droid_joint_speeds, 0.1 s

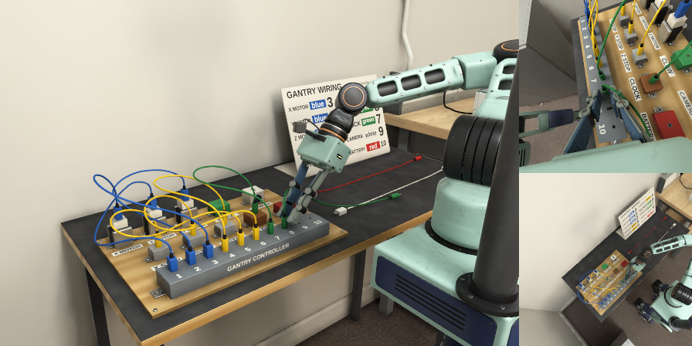R joints 73 75 86 133 -54 47 -46, 364 123 76, -3 61 -79, 100 2 -2, 21. Torso joints 307. Base. Camera -309 676 514, 76 -53 -37, -58 -82 -1

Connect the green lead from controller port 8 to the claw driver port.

[0.27, -0.12, 0.29, -0.12, 0.28, 0.42, -0.22, 0.85, 0.000, 0.000, 0.000, 0.00]
